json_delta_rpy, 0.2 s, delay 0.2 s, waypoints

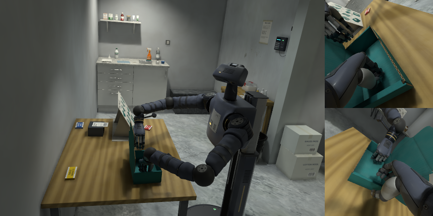R 533 -98 108, -4 8 -100, 1 100 8, 44, tips 15 18 125, 21 76 126, 4 77 126, -12 75 122, -27 79 110. L 502 82 16, 0 -1 -100, -5 100 -1, 0, tips 12 -41 121, 22 -47 124, 3 -49 124, -13 -51 122, -28 -53 109. Base. Camera 654 1284 861, -16 -93 -34, -99 14 8

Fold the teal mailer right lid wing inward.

{"right": {"position": {"x": 0.8, "y": -30.4, "z": 10.0}, "rotation": {"roll": 3.6, "pitch": 10.0, "yaw": -14.1}, "grip": 0.65, "thumb": {"thumb_x": 0.0, "thumb_y": -9.6, "thumb_z": -0.2}, "index": {"index_x": 0.0, "index_y": 9.2, "index_z": -0.2}, "middle": {"middle_x": 0.0, "middle_y": 9.2, "middle_z": -0.1}, "ring": {"ring_x": -0.1, "ring_y": 11.7, "ring_z": -1.0}, "little": {"little_x": 0.1, "little_y": 9.1, "little_z": -0.4}}, "left": {"position": {"x": -0.5, "y": 3.7, "z": -10.4}, "rotation": {"roll": 0.3, "pitch": 0.4, "yaw": 0.0}, "grip": 0.01, "thumb": {"thumb_x": 1.0, "thumb_y": -0.6, "thumb_z": -0.2}, "index": {"index_x": 0.5, "index_y": -2.5, "index_z": 0.9}, "middle": {"middle_x": -0.2, "middle_y": -3.4, "middle_z": 2.3}, "little": {"little_x": 0.0, "little_y": 0.2, "little_z": -0.1}}, "base": {"forward": 0.1, "left": 0.0, "turn_left": 0.0}}
